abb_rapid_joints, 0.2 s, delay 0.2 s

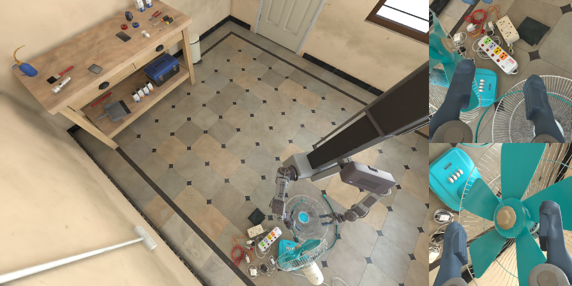R joints 119 34 8 120 -24 22 -8, 414 -167 416, 59 47 -66, 23 68 70, 72. L joints 112 35 37 105 -8 -25 43, 394 47 479, 1 -83 -56, -78 35 -53, 49. Torso joints 14. Base. Camera 237 -767 1884, -41 7 -91, 17 98 0
T_ROB_R: MoveAbsJ [119.2,33.9,8.0,120.4,-24.1,22.1,-7.6], vmax, fine, tool0;
T_ROB_R: g_MoveTo 72.0;
T_ROB_L: MoveAbsJ [112.2,35.1,37.0,104.9,-8.4,-25.0,43.1], vmax, fine, tool0;
T_ROB_L: g_MoveTo 48.7;
Set_torso [14.0];
Set_base [0.0,0.0,0.0];

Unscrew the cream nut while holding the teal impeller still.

T_ROB_R: MoveAbsJ [100.9,39.7,13.2,113.1,-44.6,26.6,-19.0], vmax, fine, tool0;
T_ROB_L: MoveAbsJ [96.7,38.1,43.1,102.2,-20.1,-17.4,48.6], vmax, fine, tool0;
T_ROB_L: g_MoveTo 41.6;
Set_base [0.1,0.1,0.0];
